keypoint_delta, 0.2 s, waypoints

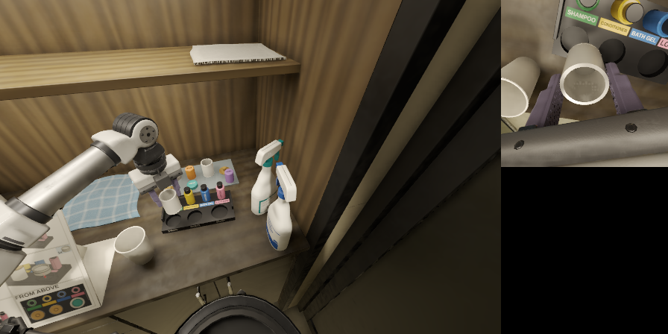R -241 425 344, 0 100 1, 74 -1 67, 48. Base. Camera 648, 0 67 75, 100 0 0

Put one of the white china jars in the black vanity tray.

R484540495505500501498500495 B500500500
